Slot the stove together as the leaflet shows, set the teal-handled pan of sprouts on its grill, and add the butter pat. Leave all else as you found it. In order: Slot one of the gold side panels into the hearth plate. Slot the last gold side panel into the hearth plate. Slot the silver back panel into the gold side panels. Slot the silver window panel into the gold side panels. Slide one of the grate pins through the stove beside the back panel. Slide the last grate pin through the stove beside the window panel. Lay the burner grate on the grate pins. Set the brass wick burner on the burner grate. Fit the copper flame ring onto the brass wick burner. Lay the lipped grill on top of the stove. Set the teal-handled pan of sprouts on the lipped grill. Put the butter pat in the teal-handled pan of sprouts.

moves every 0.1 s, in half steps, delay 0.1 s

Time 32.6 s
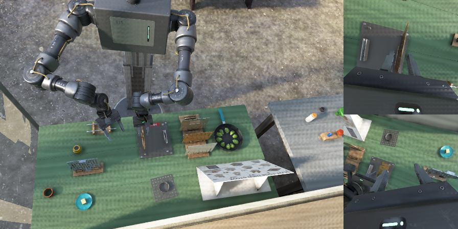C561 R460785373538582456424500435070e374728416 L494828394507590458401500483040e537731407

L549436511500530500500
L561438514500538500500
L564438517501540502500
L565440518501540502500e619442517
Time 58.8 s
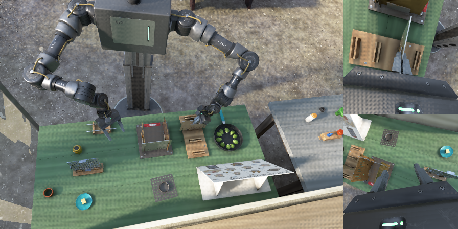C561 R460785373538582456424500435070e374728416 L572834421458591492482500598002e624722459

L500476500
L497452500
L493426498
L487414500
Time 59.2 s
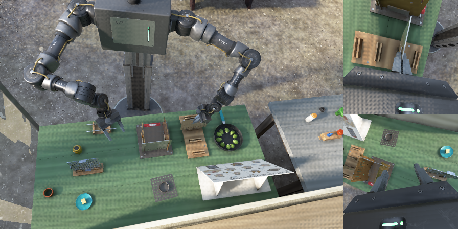C561 R460785373538582456424500435070e374728416 L572826421459591492482500598002e626718462

L480400498
L473394499
L461392497
L448398497
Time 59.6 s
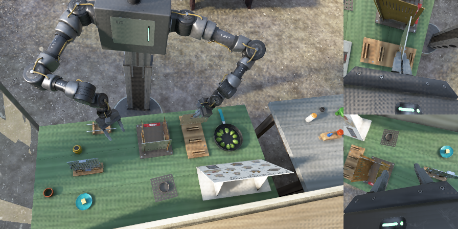C561 R460785373538582456424500435070e374728416 L568809421459591492482500598002e629712467

L425416495e491470468
L405438497
L391464495
L385482495
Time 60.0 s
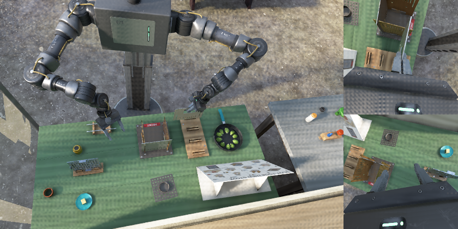C561 R460785373538582456424500435070e374729416 L553794420459591492482500598002e627707462

L383496495
L383496495e431500394
L384498496
L385498498
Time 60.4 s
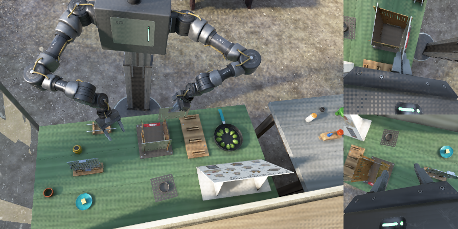C561 R460785373538582456424500435070e374728416 L531793419459591492482500598002e616707443

L385498498
L394500496
L418508496e419506438
L450518500
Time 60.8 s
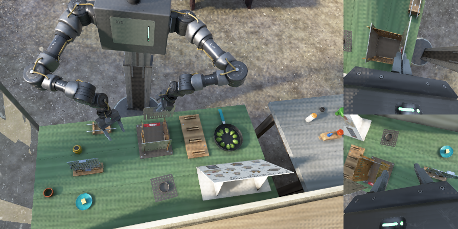C561 R460785373538582456424500435070e374728416 L509793418458591492482500598002e598709424

L480516501
L496506501
hold
hold
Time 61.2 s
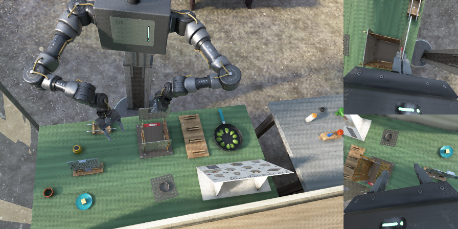C561 R460785373538582456424500435070e374728416 L505796418458591492482500598002e591711419

hold
hold
hold
L498510501
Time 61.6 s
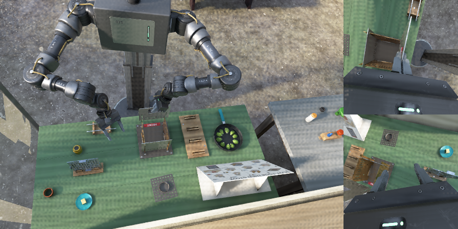C561 R460785373538582456424500435070e374728416 L504796418458591492482500598002e591710419

L498522501
L498530501
L500532500
L500542500
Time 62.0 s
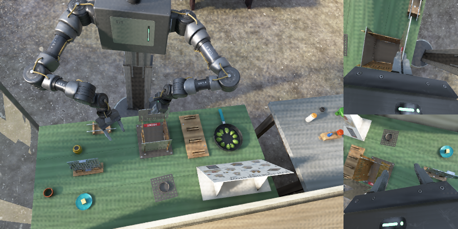C561 R460785373538582456424500435070e374728416 L504800418458591492482500598002e591714419

L498556501
L501568502
L501570502
L503560500
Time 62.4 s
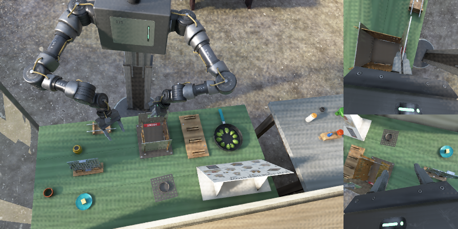C561 R460785373538582456424500435070e374728416 L504812418458591492482500598002e590722420

L501548502e491532505
L500546500
L498552501
L501556502
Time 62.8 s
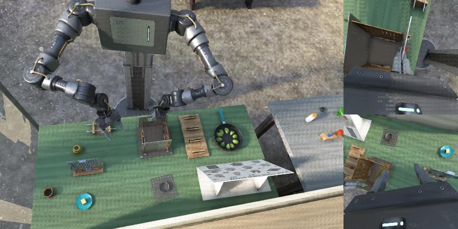C561 R460785373538582456424500435070e374728416 L504823418458591492482500598002e589730422

L501556502
L501548502
L501536502
L500516500
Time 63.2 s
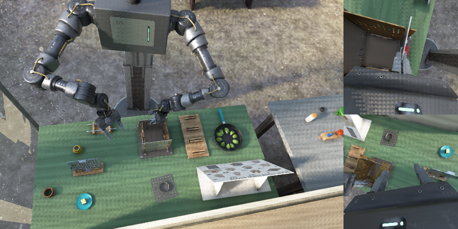C561 R460785373538582456424500435070e374728416 L504833418458591492482500598002e588738424

hold
hold
L501502502
hold
L500502500502500499528
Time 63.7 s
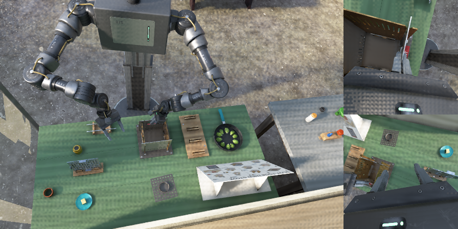C561 R460785373538582456424500435070e374728416 L504835418458590492482500598002e588740425

hold
hold
hold
hold
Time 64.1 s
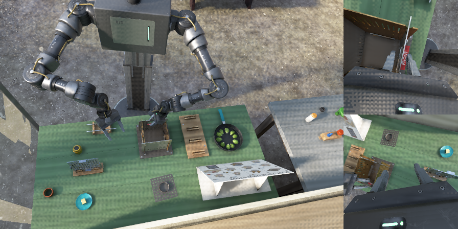C561 R460785373538582456424500435070e374728416 L504835418458591493482500598030e587740424

hold
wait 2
R488514510501492502465 L500476500
R473532520501482502500 L501452502500500500540
R455550533501472502500 L509434498498496501500
